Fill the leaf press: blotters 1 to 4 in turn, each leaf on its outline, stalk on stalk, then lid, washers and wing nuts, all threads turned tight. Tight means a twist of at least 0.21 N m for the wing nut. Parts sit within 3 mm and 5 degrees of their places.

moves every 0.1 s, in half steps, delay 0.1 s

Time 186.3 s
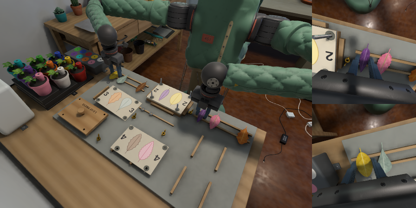C548 R446646427500600500582500443045e406598546 L549646356500600500583500444026e670574324

R502496502500500502509
L502498502
R502498500
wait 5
R504480499500494500500 L500480502
R506458499500488500500 L497460505
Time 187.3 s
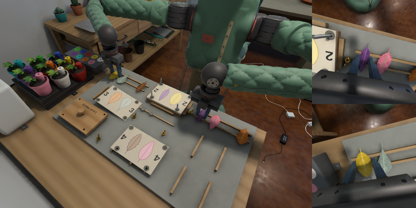C548 R446646427500600500582500443045e406598546 L549646356500600500583500444025e670574324

R508430497500474500500 L489432510
R510414497500460500500 L482416515e477456506
R515426494500446500500 L475426520
R519450491500432500500 L469450525
R520476487500418500500e493486469 L462478528
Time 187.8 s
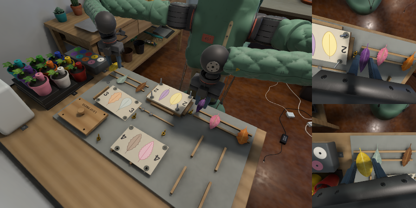C548 R448631426500600500595500468045e405595542 L546631359500600500583500444025e666565325

R522490485500406500500e492486471 L456490531
R524496486500402500500e493486469 L456498533
R526498488500398500500 L455498535
R526496486500398500500 L455498535
R526496486500398500500 L454496533
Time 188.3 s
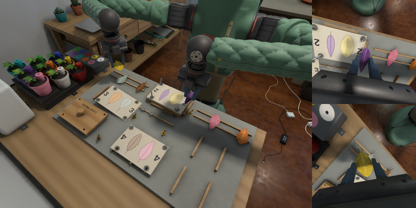C548 R453628422500600500587500549045e404592536 L534628367501600500583500444025e652562324

R526498486500398500500 L454498533
R526496486498398500500 L454498533e434496504
R524496486498396500500e495490468 L453498535e434492506
R524496486500396500500e495488466 L455496535
R526496486500398500500e495492464 L458498533
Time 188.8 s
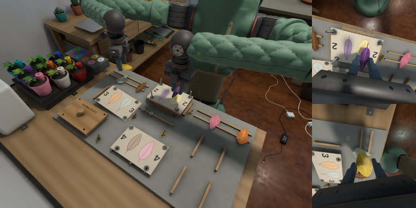C548 R459628418500600500514500599045e402591528 L521628375501600500583500444025e636560325

R524498486500402500500e495492468 L461500526
R522496487498410500500 L467508523
R521496489498422500500 L475516520
R517498493500438500500 L484528515
R513496494500452500500 L489534510
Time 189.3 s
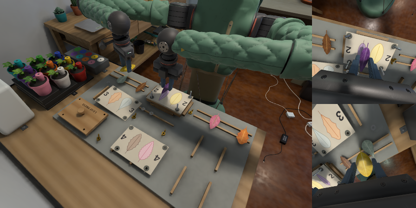C548 R464628414500600500436500577045e401588521 L512630382501600500583500444025e624560327

R510496497500468500500 L495530507
R506498499500480500500 L499518504
R504496499 L502506502
hold
hold
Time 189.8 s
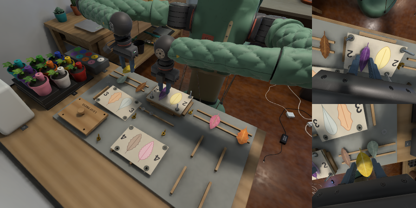C548 R466628413500600500417500557045e401588519 L510637384500600500583500444025e620563326

hold
hold
L502502500
L502508498500502500500
L502512498
L502512500
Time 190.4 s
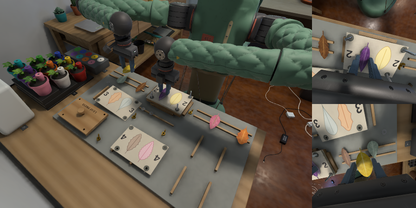C548 R466628413500600500418500557045e401588519 L510638383501600500582500443025e620564326

L502510502
L502506502
hold
L502498500500500502506
hold
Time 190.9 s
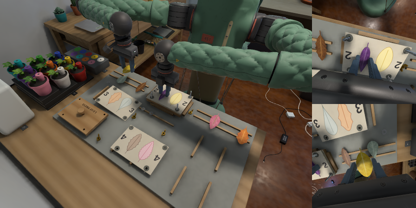C548 R466628413500600500418500557045e401588519 L510640383500600500582500443025e620566326

hold
hold
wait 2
L502480502
L502462500
L495440493500496500500
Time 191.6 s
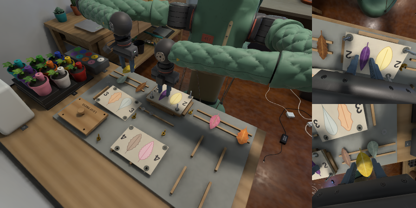C548 R466628413500600500418500557045e401588519 L510638383500600500582500443031e621566326

L485434484500490500500e495472509
L476450473502484500500e489480508
R504498501500498500500 L466476463504478501500
R510498497 L454492448504472501500
R519498489 L446496439505466503500
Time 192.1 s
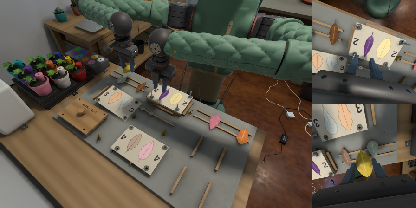C548 R466628413500600500417500556045e401588519 L503628376499600502589502454031e620560327

R532496481 L437498431505460503500e464516503
R544496473 L432498427505456503500e458514506
R557496465e498478421 L430498426505456505500e455518507
R572496455e501474403 L430496424505456505500e455520507
R587496444e506472382 L437496431505460505500e455520507
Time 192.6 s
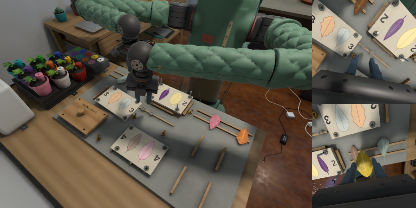C548 R476628406500600500417500556045e400585507 L486628358495600507599505490031e613563328

R594498439e512476369 L447496441503466506500e459518508
R601496434e523474359 L456496452501472506500
R601496434e530476362 L466496463501478504500
R598496437 L478496477500486502500
R594496439 L486496488500492502500
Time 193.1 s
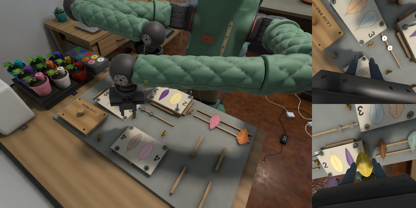C548 R500628389500600501417500556045e405577473 L473628344491599508598508516031e605565330

R585498447 L495496495498496502500
R572500455e537492411
R557508465
R544518473
R528528484
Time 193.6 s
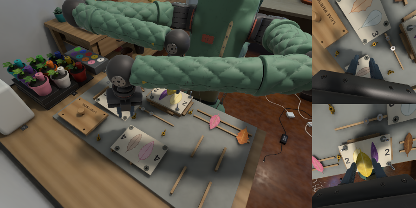C548 R519629377500600500417500556045e414573447 L472628343490599507598509519031e603565331

R517534491
R510528497 L502498502
R504518499
R502508502
hold
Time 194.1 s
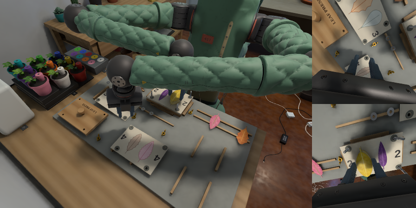C548 R522637375500600500417500556045e416577442 L472628343490599507598509519031e604565331

hold
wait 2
R502502502
R502508502
R502514502
R502514502e500508498
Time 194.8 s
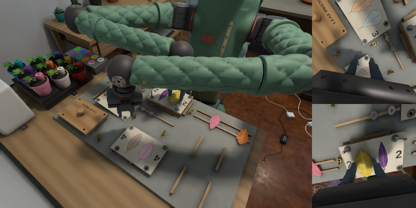C548 R522638375500600500417500556045e416578441 L472628343490599507598509519031e604565331

R502510502
R502502502
R502500502
R502498500500500500510
R502498500500500500504
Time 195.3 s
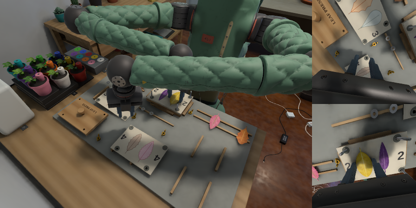C548 R522641375500600500417500556045e416578442 L472628343490599507598509519031e604565331

hold
hold
hold
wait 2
R504480501
R502462502
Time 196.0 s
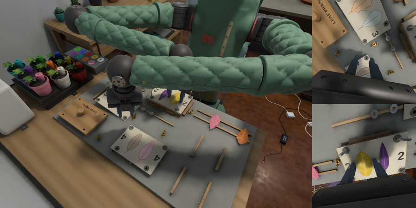C548 R522641375501600500417500556049e416578442 L472628343490599507598509519031e604565331

R495440505
R479432509500502502500
R447448522500506502500e473490561
R414476535500510502497e458506593 L504496501
R391492543500514502500e451522615 L516496496
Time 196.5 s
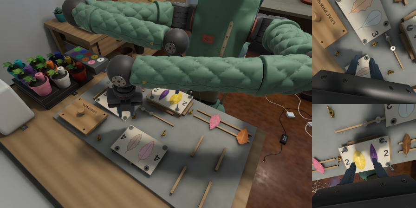C548 R514628378500600500419500558049e414573448 L472628343490599507598509519031e603565331

R385496542499516504500e455526618 L533496489
R386498534501516504497e464528611 L558496479
R385496526501520504496e471526605 L576496478
R381496518501524506500e476528597 L589496499
R379496514501526506500e483524588 L586496533
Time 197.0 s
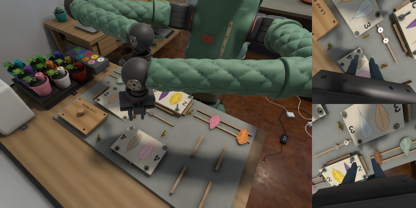C548 R483627387498600500429499570042e403578478 L484628339489599507598509519031e614565328

R380498510501528506500e489522573 L557496572
R377498504501530506495e493518560 L519498600
R375498501501532506500 L481498612
R378498498501534506497 L453498604
R381498490501536508500 L437498594e408500522
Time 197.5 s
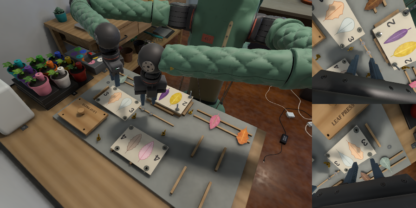C548 R451628389494600502450495586034e400583499 L490627360489599507598509519031e621561327

R391496476503538508497 L435502579e407498526
R438500451503536508500 L452522554
R484506432501532508500 L469544535
R509520440501522506500e505492428 L488548514
R511528468 L499536504
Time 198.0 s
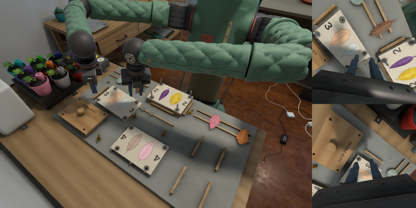C548 R433629378490599507479491597031e401583496 L478634375490599507598509519031e603561332

R507522491500504502500 L503520504
R506514501 L501510506
hold
hold
hold
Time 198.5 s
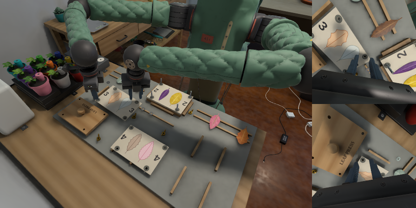C548 R434634376489599508482491598031e401583492 L477639376490599507598509519031e601565331

R502496500 L504498499
hold
hold
hold
R502504502498500500497 L502504502500500500497
R502514500498500500496 L504514499500500500496
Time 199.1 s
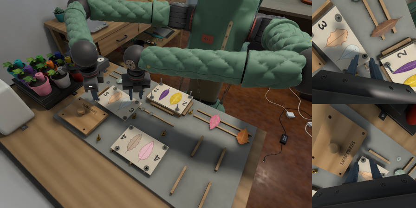C548 R434634376489599507482491598031e401583491 L477639376490599507598509519031e602565331

R502522500 L504522499
R502526500 L504524499
R502524500 L504522501e488518500
R502518502 L502516502e490516500
R504508501 L502508502e492514499
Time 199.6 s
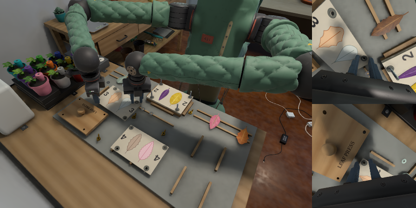C548 R434641375489599507482491598027e401586492 L478645375490599507598509519027e601568331

R504502501 L502504502e490516500
Le490510501
R502500502500498500487 L502500502500500500488
hold
R502500500500500498500
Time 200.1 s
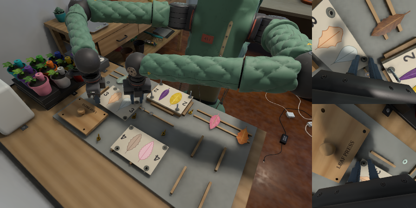C548 R434642376489599507481491598018e400586492 L478646375490599507598509519024e601568331

hold
L502500500500500500494
R502500500500500500495
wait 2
R502488502495502495500 L502478498495500493500
R502474500490504487500 L503454493492502487500
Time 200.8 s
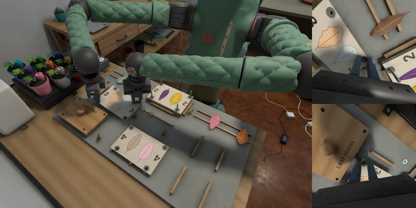C548 R434642376490599507481491598018e400586491 L478646375490599507598509519018e601568331

R506452499490510485500 L506428485490508485500
R512438498492516487500e501488504 L512420472490516489500
R519450491495522495500 L515438455493524495500
R524470486498530498500 L517468441498530498500
R532490481500538500500 L519492424500538500500e520524485
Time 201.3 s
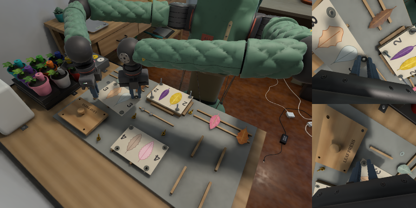C548 R435632375500600500492500600018e400584495 L479631369500600500600500508018e600558334

R537496478500544500500 L517496410500544500500e522526485
R543498479500548500500 L516496407500550500500
R549496476500552500500 L514496403500552500500
R553496474500554500500e508490448 L510498405498552500500
R558496469498554500500e510486446 L508498406498552500500
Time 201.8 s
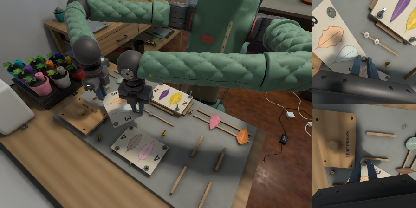C548 R445631369500600500532500595018e401583487 L483631347500600501595500468018e608564329

R560496469498552500500e512486444 L504498408500552500500
R561496464500552498500 L503496411500554502500
R565496460500554498500 L499496411498554502500e490526498
R568496457500554500500 L499498413498554500500e482524501
R568496455500552500500 L496498420498552500500e472526502
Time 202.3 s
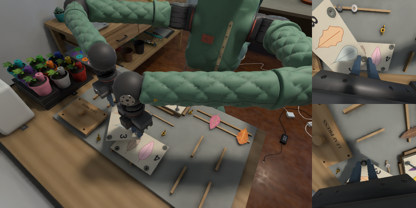C548 R460631359500600500572500569018e404578473 L483631322500600501569501428018e610570327

R568498453500550500500 L495498424498552500500e470530503
R562506454500546500500 L494506434498546500500e466532503
R554514457500540500500 L494514444498540500500e470532504
R545524465498534500500 L495526456500534500500e470534504
R534528473498526500500 L497528468500526500500
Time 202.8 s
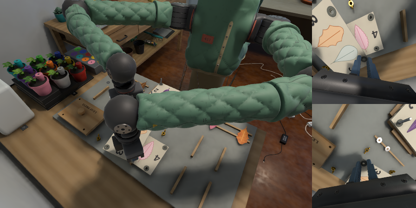C548 R476633347500600501594500533018e410575455 L481633304500600500533500406018e606575327

R523524480500518500500 L499522480498516500500
R516516487500510500500 L500514490498510500500
R510506497
hold
hold
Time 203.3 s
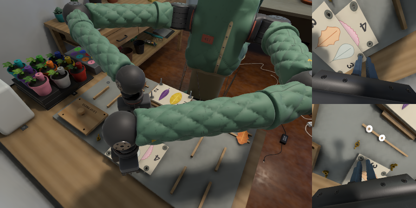C548 R481639342500600500598500518013e413577448 L481638298501600500519500402013e604579327

R502484498500498500503 L502480502500500500503
R501470492500494498507 L506462499500500500504
R497458480501488496500 L525446494498504500500
R493458469503480493508 L549444489496508501507
R489468451503468491500 L582460483494518499500e565482486
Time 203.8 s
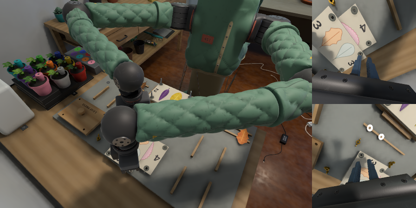C548 R480633339502600501597498525028e414575446 L484631297501600499517499401023e609575326

R484486438504458487511 L604482490490530500514e588488481
R476496423508450485500 L596496530484546500500e599492483
R473498413510444484509 L568496577478560501511e583492489
R471502415510444484500 L531496611478564503500e548494495
R474508425510448486506 L498496620481558505505e518494499
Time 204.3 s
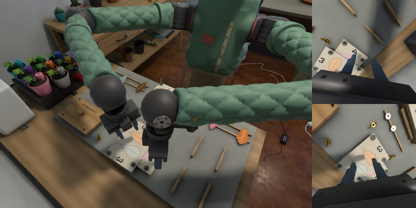C548 R475630323512599509581485557048e419578435 L503628302498599487485487402048e630570323

R479516439511456490500 L465496619484546504500
R484518450509464495500 L442498610488534504503
R489514467506478497500 L431504593494522503500
R495508481502486500500 L437510576497516505500e430512509
R499500492 L459524549
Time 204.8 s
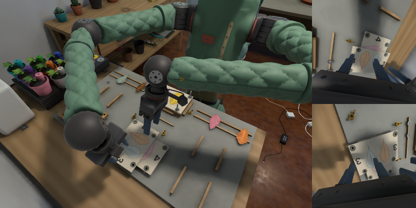C548 R469634308516596523554472580054e430583419 L494628330488597477451474417056e626567324

L484534525498504502500
L499530506
R504498499500500500500 L502516502
L502504500
hold
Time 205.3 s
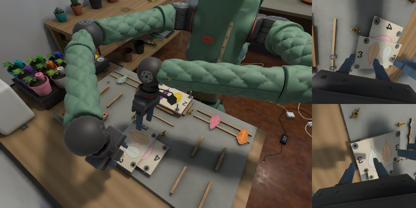C548 R469635306515596523552473581054e431584417 L488635336485596476448472419056e620570325

hold
hold
R502496502
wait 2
R502508502500500502500e512506484 L502508500500500502497
R502520502501500504497 L502518500501500504496
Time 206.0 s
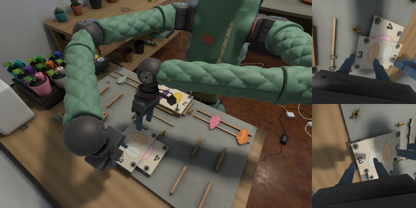C548 R469635307515596523552472581054e431583417 L488635337485596476448472419056e620571325

R502528502 L504528499
R502530502500500502500 L504528501
R502524502 L502522502
R502512502 L502512502
hold
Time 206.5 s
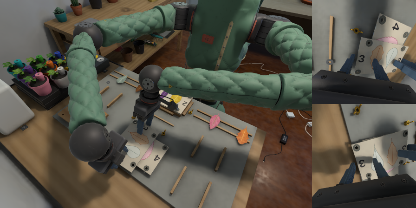C548 R469642307513596524552473581051e431586417 L488642336484596477449472419052e620574324

hold
R504496501500500502482 L502496502502500502481
hold
L502498502500500500500
hold
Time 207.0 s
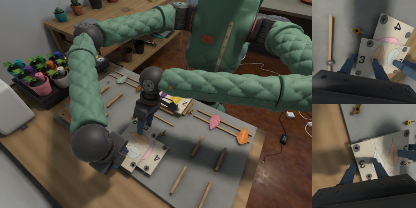C548 R469643307512596524552473581041e431586417 L488642336483596478449472419048e621575324

hold
hold
R505480505500500498500 L502478498498500500500
R505460509499502496500 L506458501498502498500e493482505
R507434519499510496500e499480504 L513432506498508498500e505470505
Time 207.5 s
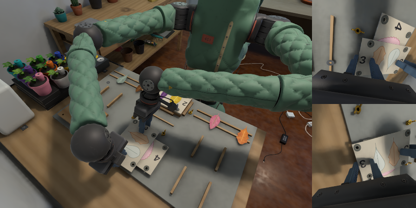C548 R469642306512596523552474581034e431586417 L489642337484596478449473419034e620575324

R511422531501516496500e494474513 L522420515498516498500e519470503
R513432547502526498500 L534432521498526500500e530482499
R517462558502532498500 L542462526498534500500
R517484572502542498500 L551484529500542500500
R523494586502550498500 L558494534500548500500
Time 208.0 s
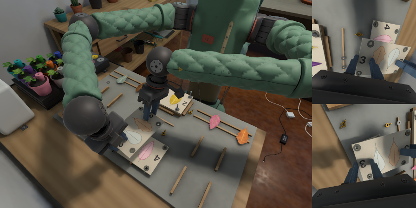C548 R471627315518596520565473571034e425579426 L495627341482596480435473429034e628567324

R529498599502554500500e450506582 L563496539500554502500
R535496608502558498500e451500590 L565496541498558502500
R539496613502560498500e454502594 L565494541498560502500
R542496615502560498500e458504595 L559496540500560500500
R545496612502558498500e463504593 L554498536500560500500
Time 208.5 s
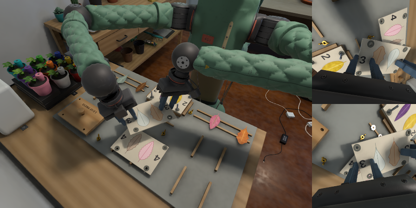C548 R477627339525597508591474533034e412579450 L511627351474596490410473467034e646571322

R550498614502558498500e469504590 L550500537500560502500
R554498613502560498500e474504585 L546498538500560502500
R557498611501558496500e480502580 L540496538500558502500
R558498604501554496500e484502569 L534496537500556502500
R557498597502550498500e487502559 L530498536500552502500
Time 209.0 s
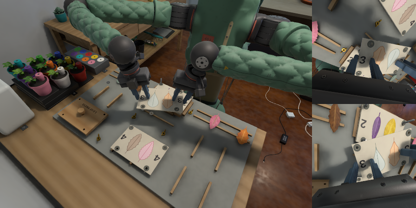C548 R488627367526596494595474483035e404578475 L524627361474596505405473517035e659577321

R550498579502544498500e492500542 L523500531500544502500
R544502566499536496500e497502531 L518502528500536502500
R536504549499526496500 L513504522500528502500
R527504534500518498500 L509504517500518502500
R517504520502510498500 L503504510500510502500
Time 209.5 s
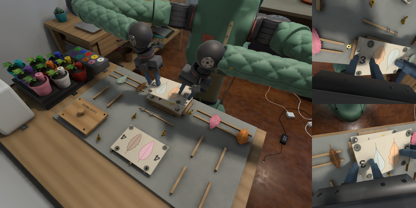C548 R499628387523596485582473450034e402577488 L530627368477596514418473550034e662581321

R511502508 L501502506
R507500503500502498500 L499500504500502502500
R506498501
hold
hold
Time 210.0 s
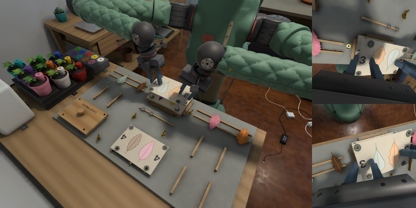C548 R501629390522596485579473446034e402578489 L530629369478596515420473554034e662582321

hold
R506500499 L501502504
R506506499 L501506504
R506510499 L501512504
R504512499 L499512504
R504510499 L499510504
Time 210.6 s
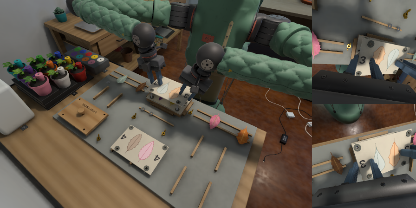C548 R501631390522596485580473446034e402578488 L531630369478596515420473554034e662583321

R504508499 L499506504
L500502502
L500500502
hold
hold
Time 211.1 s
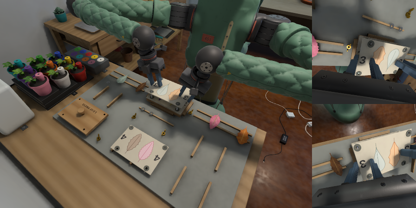C548 R501633390522596485580473446034e402579489 L531632369478596515420473554034e662584321

hold
R506506499 L499506504
R506516499 L501516504
R506524497 L500524502e496516499
R504526497 L498526502e494514499
R504522499e501508492 L499522504
